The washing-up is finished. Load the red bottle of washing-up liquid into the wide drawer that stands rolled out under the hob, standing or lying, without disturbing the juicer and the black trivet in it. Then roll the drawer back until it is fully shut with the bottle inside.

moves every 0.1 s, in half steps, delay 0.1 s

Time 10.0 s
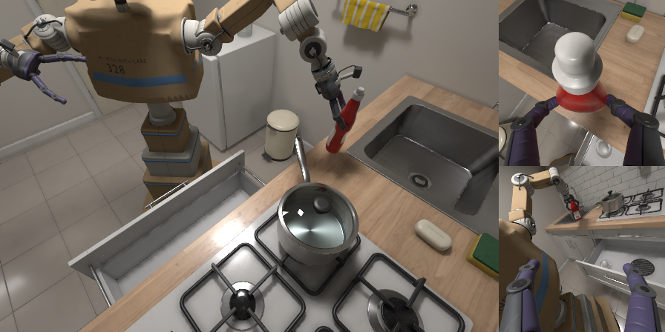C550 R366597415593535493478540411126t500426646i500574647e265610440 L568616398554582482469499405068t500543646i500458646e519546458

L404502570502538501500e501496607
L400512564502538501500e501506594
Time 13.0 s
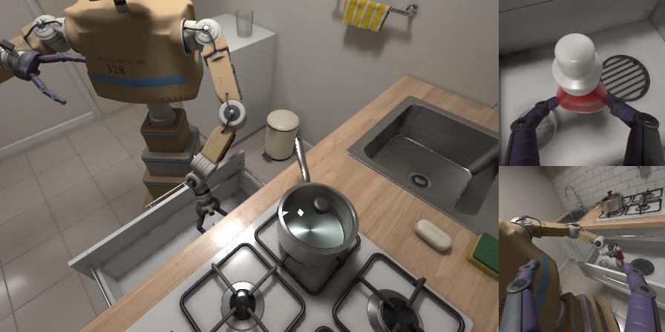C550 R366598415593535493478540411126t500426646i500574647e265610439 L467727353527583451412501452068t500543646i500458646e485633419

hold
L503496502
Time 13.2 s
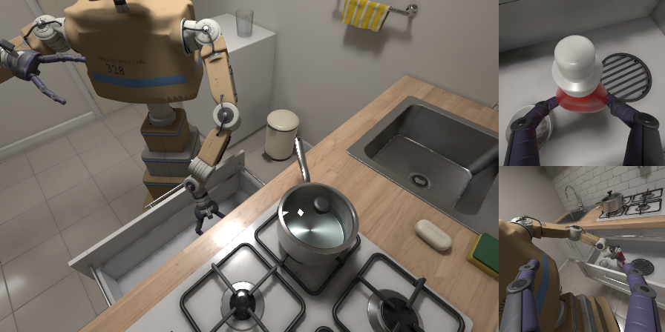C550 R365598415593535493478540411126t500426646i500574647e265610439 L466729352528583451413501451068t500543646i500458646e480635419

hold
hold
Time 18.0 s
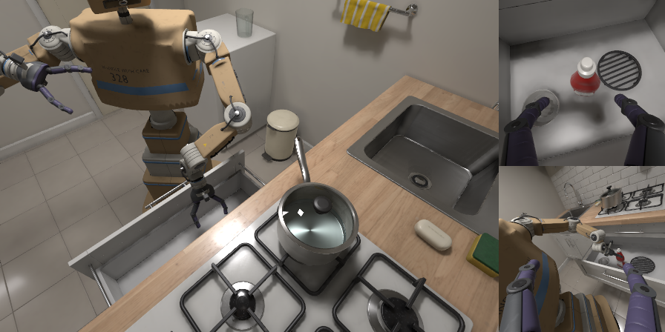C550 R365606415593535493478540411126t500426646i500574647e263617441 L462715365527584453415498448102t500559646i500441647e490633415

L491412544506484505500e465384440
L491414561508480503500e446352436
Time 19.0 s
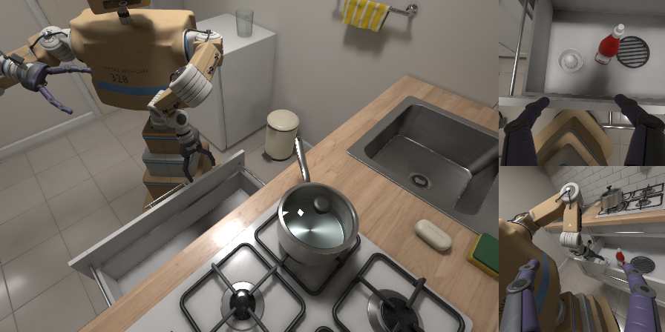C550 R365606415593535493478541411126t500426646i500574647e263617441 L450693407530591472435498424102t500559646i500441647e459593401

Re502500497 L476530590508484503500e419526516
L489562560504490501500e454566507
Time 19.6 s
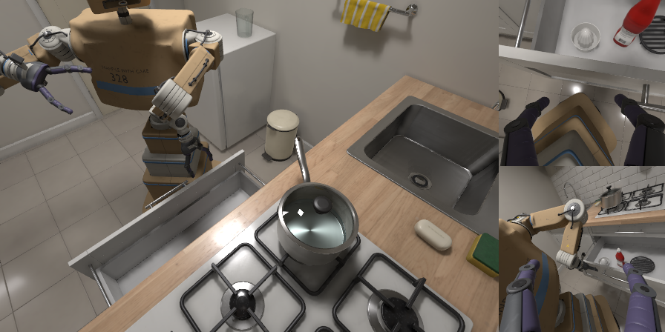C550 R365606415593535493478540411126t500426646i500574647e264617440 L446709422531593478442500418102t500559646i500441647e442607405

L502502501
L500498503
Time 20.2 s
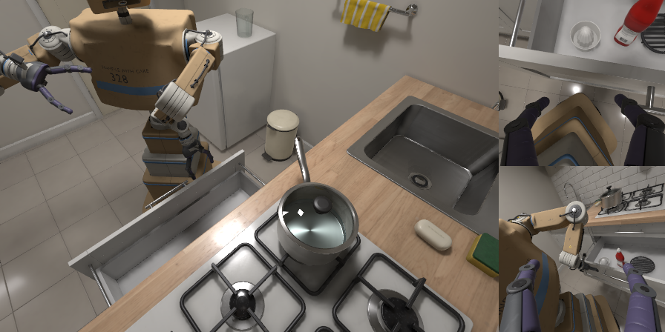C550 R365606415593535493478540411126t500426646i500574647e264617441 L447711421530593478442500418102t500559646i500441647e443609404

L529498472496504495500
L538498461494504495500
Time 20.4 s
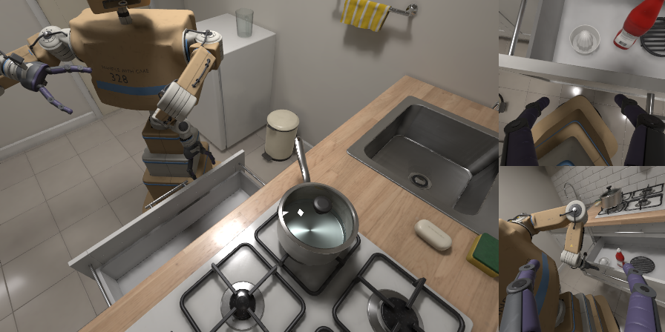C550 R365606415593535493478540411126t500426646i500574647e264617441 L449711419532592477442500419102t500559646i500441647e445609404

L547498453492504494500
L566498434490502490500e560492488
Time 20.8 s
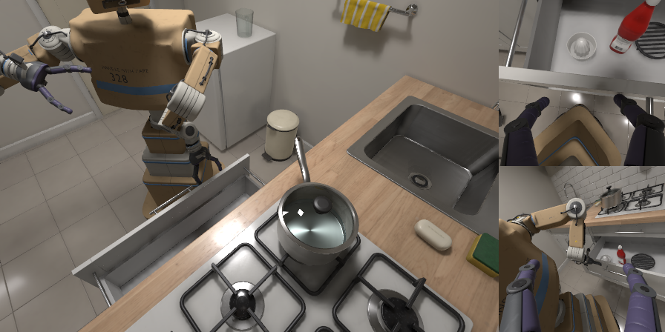C550 R365606415593535493478540411126t500426646i500574647e264617440 L459711409535590472438500422101t500558646i500441647e453607402

L574496423489504489500e587504499
L575496422487504490500t500503500e588510507
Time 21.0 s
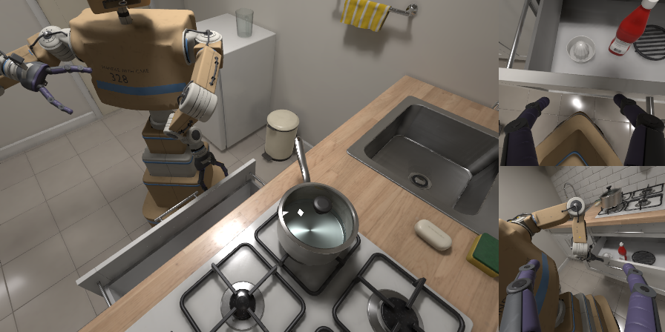C550 R365606415593535493478540411126t500426646i500574647e264617440 L466711401537588469436500423101t500558646i500441647e461607401

L575496422487504490500e586512513
L577496420486504489500e589516518
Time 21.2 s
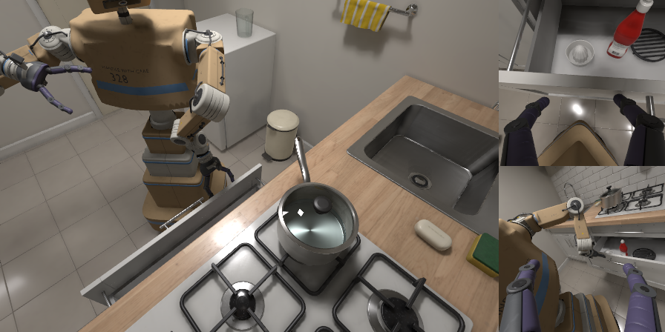C550 R365606415593535493478540411126t500426646i500574647e264617441 L473711394539585466434500425101t500558646i500441647e470608402

L577496420486504489500t500504499e589522525
L577496420487504490500e584524532
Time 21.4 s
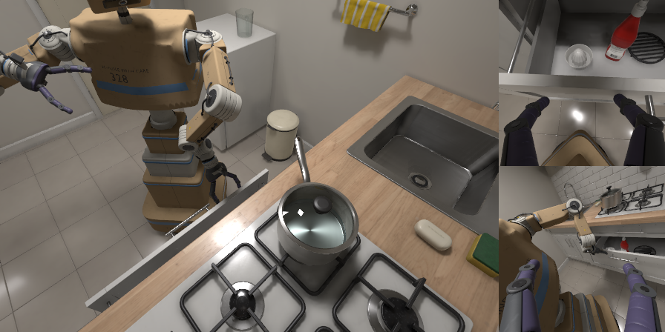C550 R365606415593535493478540411126t500426646i500574647e263617441 L480711386542583462432500426101t500558646i500441647e479609404

L574496423487504490500e577522534
L573496425487504490500e567522534
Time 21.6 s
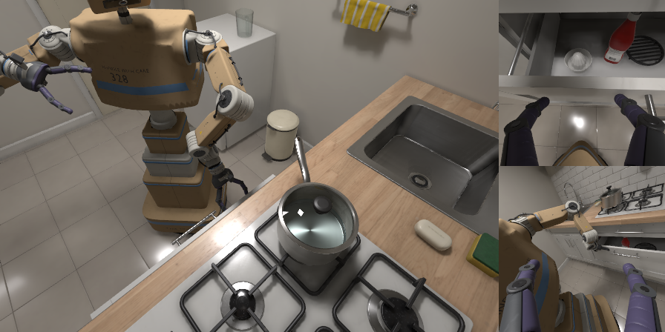C550 R365606415593535493478540411126t500426646i500574647e263617441 L487711378544580459431500428102t500560646i500441647e488612407

L570496428487504490500e557522534
L567496433487504490500e544518529
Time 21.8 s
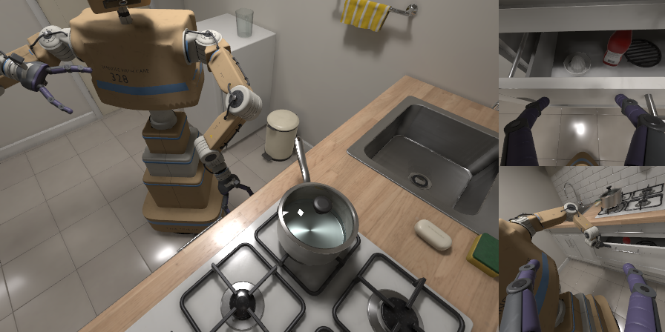C550 R365606415593535493478540411126t500426646i500574647e263617441 L494711370546577455429501429103t500560646i500441647e495614410

L559496439488504493500e531510522
L549496449489504494500e521508516
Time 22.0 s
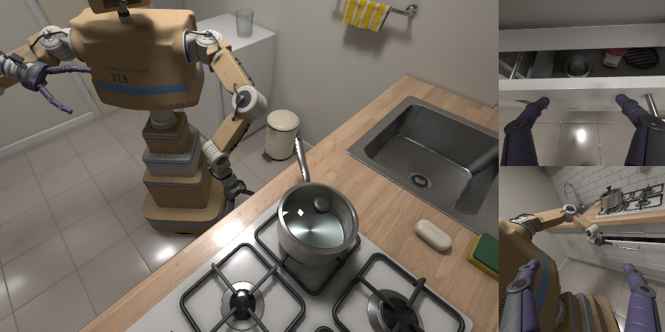C550 R365606415593535493478540411126t500426646i500574647e263617441 L501711364548574452428501431104t500561645i500441647e499616413

L539494459492502497500
L529494472494502498500t500499501
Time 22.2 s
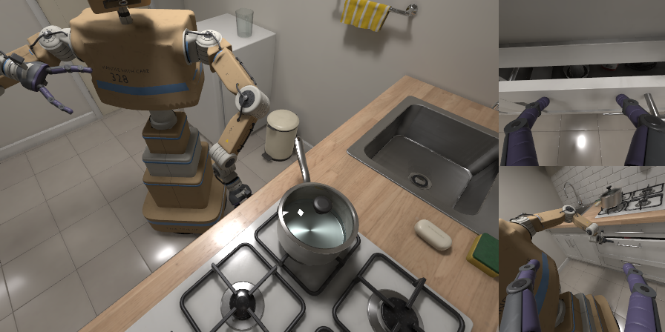C550 R366606415593535493478540411126t500426646i500574647e263617441 L505711359548572449427501431104t500562645i500440647e502616415

L521494479495502496500
L513496487t500498501e505506504
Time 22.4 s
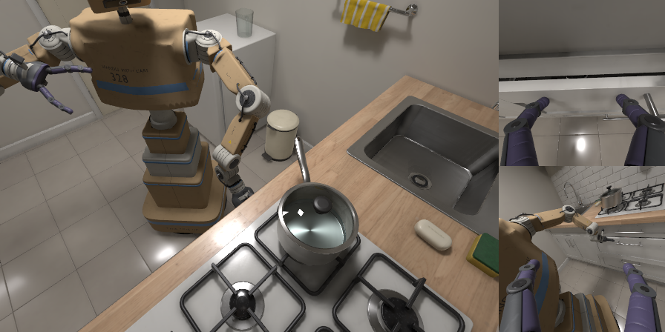C550 R366606415593535493478540411126t500426646i500574647e263617441 L508711356549570448427500432104t500562646i500441647e502616415

Li500501500
Lt500499500
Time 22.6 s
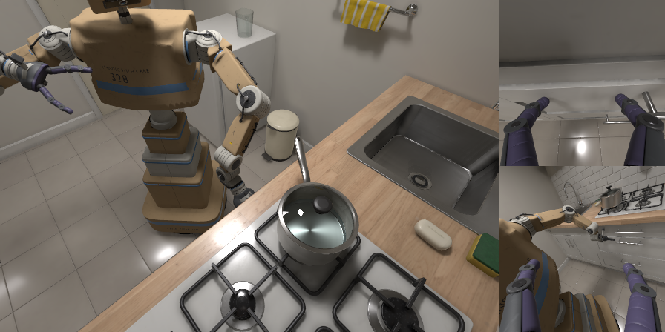C550 R366606415593535493478540411126t500426646i500574647e263617441 L509711354549570448427500432103t500560646i500441647e503617415

L499496502
hold
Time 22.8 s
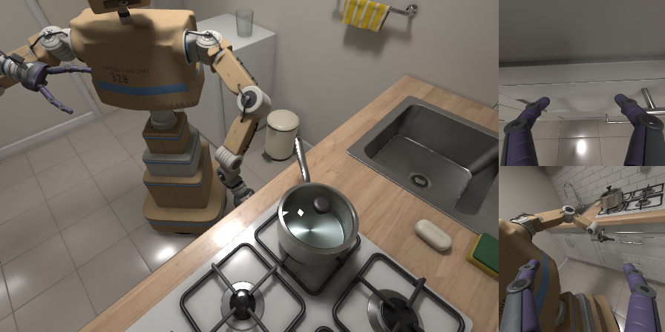C550 R366606415593535493478540411126t500426646i500574647e263617441 L509711354549570447427500432102t500560646i500441647e503617416

hold
hold
L498498503
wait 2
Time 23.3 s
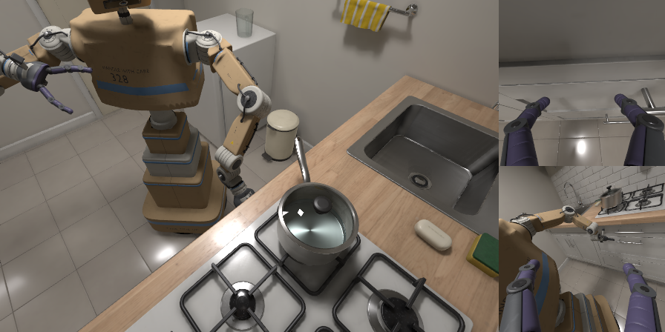C550 R366606415593535493478540411126t500426646i500574647e263617441 L509711355549570447427500432102t500560646i500441647e503617416

hold
L485486516502500504500
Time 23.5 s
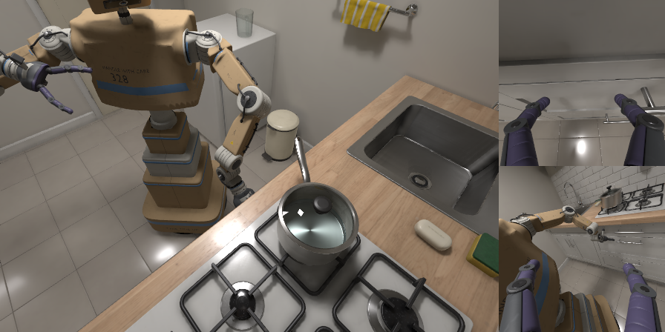C550 R366606415593535493478540411126t500426646i500574647e263617441 L509711355549570447427500432102t500560646i500441647e503617416

L470474532505500506500
L457460550508500509500
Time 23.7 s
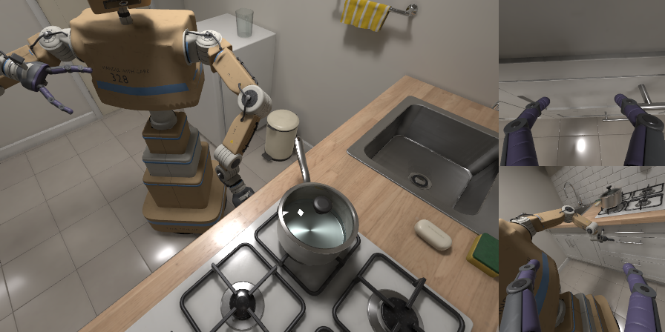C550 R366606415593535493478540411126t500426646i500574647e263617441 L507709356548571448427500432102t500560646i500441647e504617416

L447452560511500509500
L444448563511498509500
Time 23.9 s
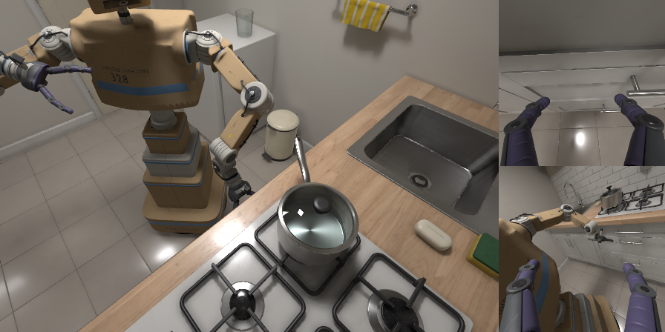C550 R366606415593535493478540411126t500426646i500574647e263617441 L502705362545574450426499432102t500560646i500441647e506614417

L444450560513498510500e487474485
L454460550511498509500e479466479
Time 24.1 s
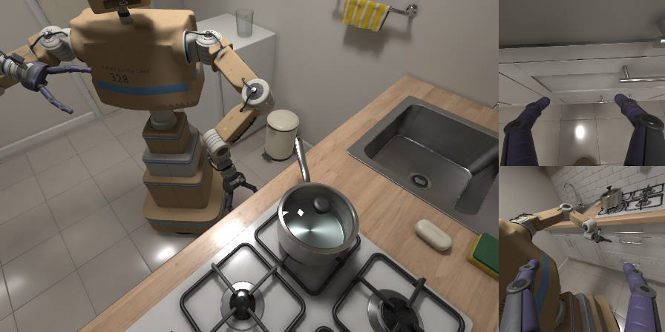C550 R366606415593535493478540411126t500426646i500574647e263617441 L496700369542577453426499432102t500560646i500441647e506613417

L469470537e474470478
L485482523504498501500e487480485
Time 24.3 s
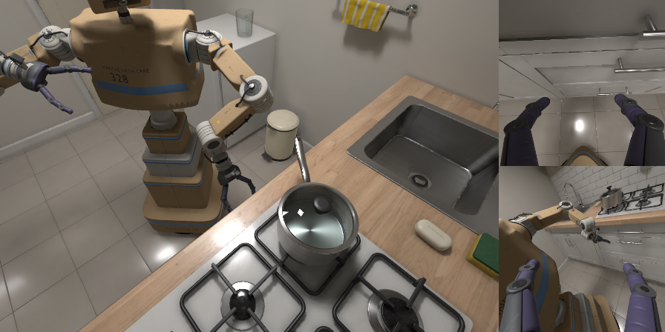C550 R366606415593535493478540411126t500426646i500574647e263617441 L492697373540580455426499432102t500560646i500441647e505609415

Le493492492
hold
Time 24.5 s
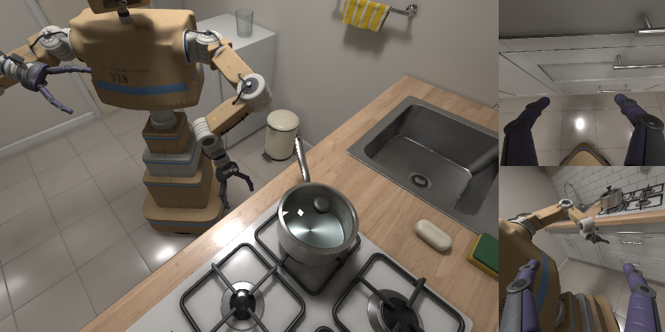C550 R365606415593535493478540411126t500426646i500574647e263617441 L490695375540581456426499432102t500560646i500441647e503607414

hold
L499498502
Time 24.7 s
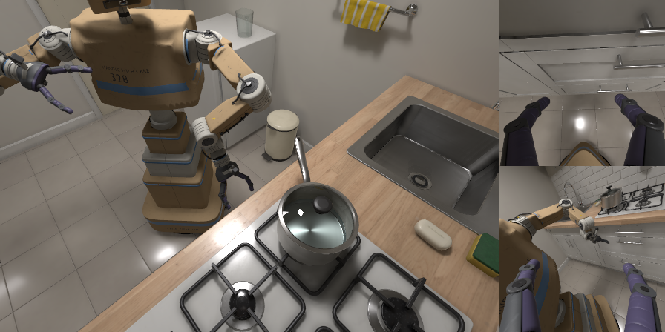C550 R366606415593535493478540411126t500426646i500574647e263617441 L490696375540581456427500432102t500560646i500441647e503607413

hold
hold
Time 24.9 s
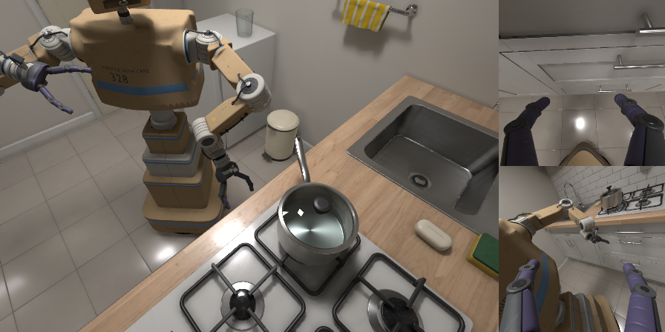C550 R366606415593535493478540411126t500426646i500574647e263617441 L490696375540581457427500432102t500560646i500441647e503607413

hold
hold
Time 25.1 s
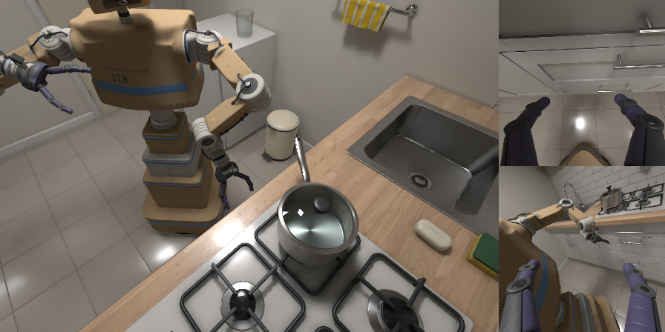C550 R366606415593535493478540411126t500426646i500574647e263617441 L490696375540581457427500432102t500560646i500441647e503607413

hold
hold
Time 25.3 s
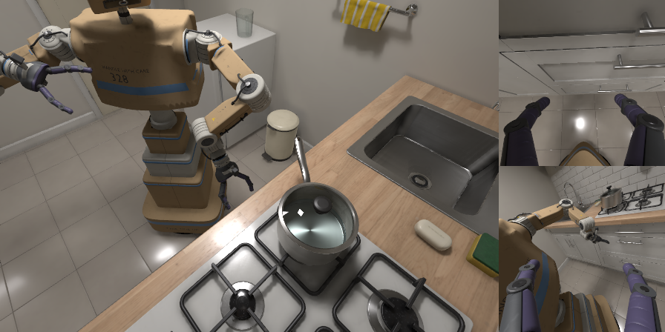C550 R366606415593535493478540411126t500426646i500574647e263617441 L490696375540581457427500432102t500560646i500441647e503607413

hold
hold
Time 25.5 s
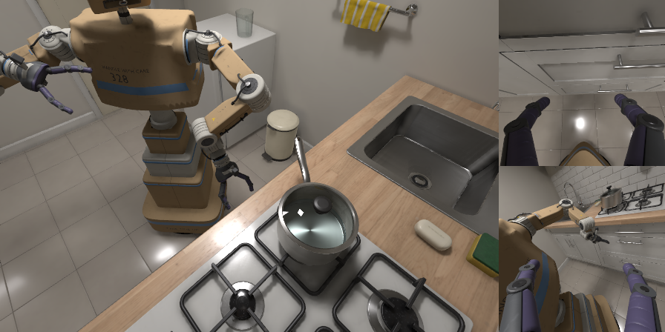C550 R366606415593535493478540411126t500426646i500574647e263617441 L490696375540581457427500432102t500560646i500441647e503607413

hold
hold
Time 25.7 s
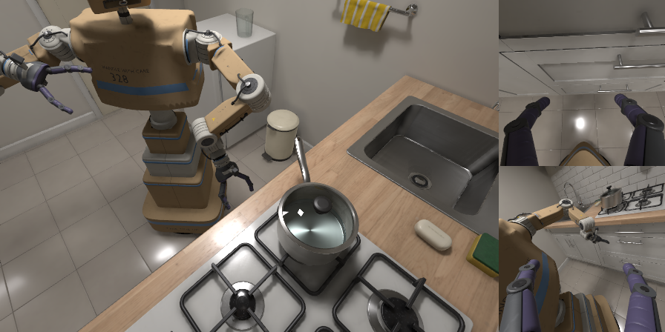C550 R366606415593535493478540411126t500426646i500574647e263617441 L490696375540581457427500432102t500560646i500441647e503607413

done
